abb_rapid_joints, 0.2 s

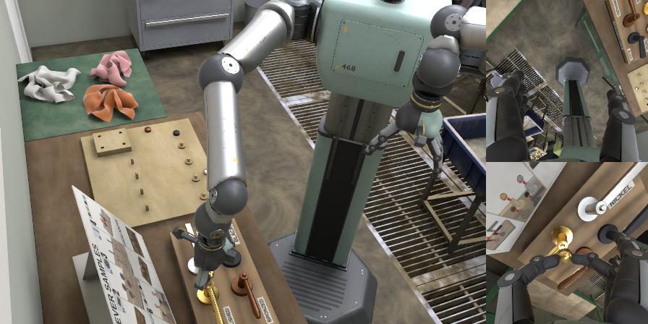R joints 92 16 -121 51 -75 22 -51, 637 -240 142, -13 -5 -99, -99 6 13, 16, tips 0 -20 129, 23 78 145, 0 13 131, -23 78 145. L joints 129 33 -96 125 -84 35 -87, 394 118 428, 0 0 -100, 0 -100 0, 126, tips 0 76 145, 23 -74 147, 0 -74 147, -23 -74 147. Torso joints 879. Base. Camera 1307 -10 1160, -71 -18 -68, -31 95 6
T_ROB_R: MoveAbsJ [92.0,16.4,-120.7,51.0,-75.2,21.9,-51.4], vmax, fine, tool0;
T_ROB_R: g_MoveTo 15.8;
T_ROB_R: Set_thumb [0.0,-20.1,129.5];
T_ROB_R: Set_index [23.0,77.6,144.7];
T_ROB_R: Set_middle [0.0,13.4,130.5];
T_ROB_R: Set_ring [-23.0,78.1,145.2];
T_ROB_L: MoveAbsJ [128.6,33.1,-95.8,125.5,-83.7,35.1,-87.4], vmax, fine, tool0;
T_ROB_L: g_MoveTo 126.1;
T_ROB_L: Set_thumb [0.0,75.7,144.9];
T_ROB_L: Set_index [23.0,-74.1,146.5];
T_ROB_L: Set_middle [0.0,-74.1,146.5];
T_ROB_L: Set_ring [-23.0,-74.1,146.5];
Set_torso [878.6];
Set_base [0.0,0.0,0.0];

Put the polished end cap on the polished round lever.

T_ROB_R: MoveAbsJ [91.9,16.2,-120.8,50.6,-75.0,21.9,-51.5], vmax, fine, tool0;
T_ROB_R: g_MoveTo 0.4;
T_ROB_R: Set_thumb [0.0,-6.8,121.7];
T_ROB_R: Set_index [23.0,78.2,144.5];
T_ROB_R: Set_middle [0.0,-6.3,118.2];
T_ROB_R: Set_ring [-23.0,78.0,145.3];
T_ROB_L: MoveAbsJ [128.6,33.1,-95.8,125.4,-83.7,35.1,-87.4], vmax, fine, tool0;
Set_base [-0.1,0.0,0.0];
